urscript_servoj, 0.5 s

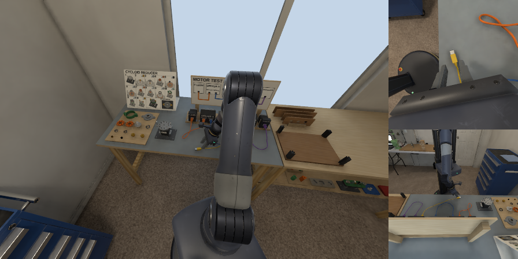R joints 25 50 93 35 47 -131, 484 -98 58, 12 41 -90, 98 -21 4, 31. Torso joints 538. Base. Camera 16 126 762, 63 -23 -74, -33 -94 0
servoj([0.4450, 0.8790, 1.6223, 0.6195, 0.8122, -2.2807])
rq_move(184)
set_torso([0.538])
set_base([0.000, 0.000, 0.0000])

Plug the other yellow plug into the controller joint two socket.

servoj([0.4307, 0.9057, 1.6175, 0.6334, 0.7924, -2.3130])
set_base([0.000, 0.000, 0.0001])
